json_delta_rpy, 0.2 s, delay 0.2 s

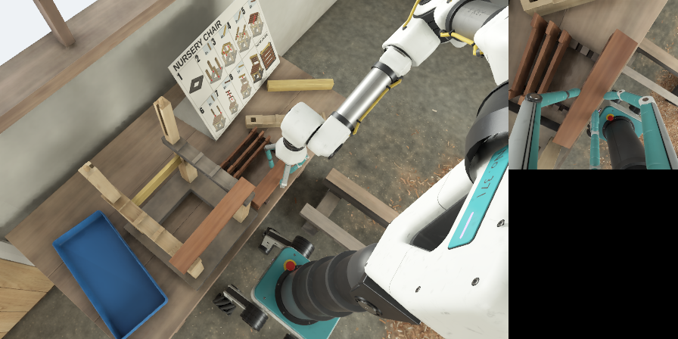R 291 -206 34, 0 0 -100, -100 1 0, 47, tips 0 -36 200, 21 17 198, -21 17 198. Base. Camera 176 205 966, 18 -36 -92, -79 -60 8

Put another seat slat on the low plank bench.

{"arm": {"grip": 0.31, "thumb": {"thumb_x": 0.0, "thumb_y": -2.2, "thumb_z": 0.3}, "index": {"index_x": 1.4, "index_y": 0.4, "index_z": 0.1}, "middle": {"middle_x": -1.5, "middle_y": 0.4, "middle_z": 0.1}}}
